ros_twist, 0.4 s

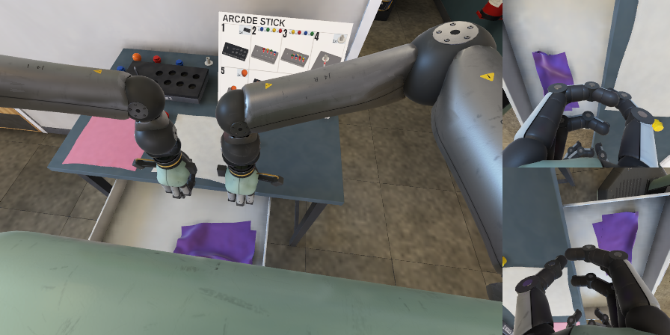R 379 69 873, 0 1 -100, -100 1 0, 33, tips 0 -39 145, 23 -17 124, 0 11 147, -23 -17 124. L 377 232 873, -1 0 -100, 100 -1 -1, 31, tips 0 38 144, 23 22 101, 0 -11 147, -23 22 101. Base. Head 8 60. Camera 121 11 1476, 49 7 -87, 14 -99 0

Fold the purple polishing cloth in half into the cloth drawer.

right_twist: {linear: {x: -0.022, y: -0.008, z: -0.021}, angular: {x: 0.00, y: 0.00, z: -0.05}}
right_gripper: {position: 0.033}
right_thumb: {thumb_x: 0.000, thumb_y: 0.000, thumb_z: 0.000}
right_index: {index_x: 0.000, index_y: -0.004, index_z: -0.017}
right_middle: {middle_x: 0.000, middle_y: 0.000, middle_z: 0.000}
right_ring: {ring_x: 0.000, ring_y: -0.004, ring_z: -0.017}
left_twist: {linear: {x: -0.028, y: 0.004, z: -0.020}, angular: {x: 0.01, y: 0.00, z: 0.06}}
left_gripper: {position: 0.026}
left_thumb: {thumb_x: 0.000, thumb_y: -0.006, thumb_z: -0.007}
left_index: {index_x: 0.000, index_y: 0.000, index_z: -0.003}
left_middle: {middle_x: 0.000, middle_y: 0.000, middle_z: 0.000}
left_ring: {ring_x: 0.000, ring_y: -0.001, ring_z: -0.003}
cmd_vel: {linear: {x: 0.000, y: 0.000}, angular: {z: 0.000}}
head: {pan: 0.00, tilt: 0.00}
